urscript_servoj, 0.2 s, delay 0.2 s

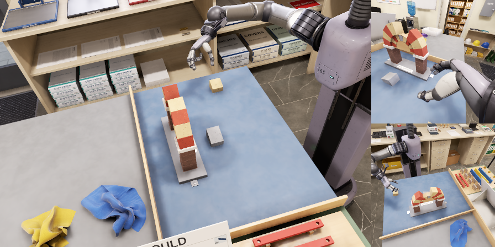R joints 133 111 62 118 -81 -56 37, 432 -316 183, 18 64 -75, 96 -26 1, 59, tips 13 4 104, 20 75 106, 6 75 105, -8 34 55. Torso joints 750. Base. Camera 898 499 868, -27 -63 -73, -86 49 -10
servoj([2.3184, 1.9334, 1.0781, 2.0570, -1.4164, -0.9748, 0.6423])
rq_move(69)
set_thumb([0.013, 0.004, 0.104])
set_index([0.020, 0.075, 0.106])
set_middle([0.006, 0.075, 0.105])
set_ring([-0.008, 0.034, 0.055])
set_torso([0.750])
set_base([0.000, 0.000, 0.0000])

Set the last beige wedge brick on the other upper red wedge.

servoj([2.2437, 2.2488, 1.0677, 2.0020, -1.3551, -1.0399, 0.2335])
set_index([0.020, 0.076, 0.106])
set_middle([0.006, 0.076, 0.105])
set_base([0.000, 0.000, -0.0001])
